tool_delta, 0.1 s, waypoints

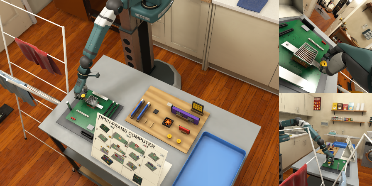R -490 1480 1026, -1 100 0, -61 0 -79, 18, tips 15 28 124, 24 61 125, 6 62 126. Base. Camera 1547, -8 82 57, 100 9 0

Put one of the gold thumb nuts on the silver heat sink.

R502501511500500500486t500508498i499496499m501497499 B499500499
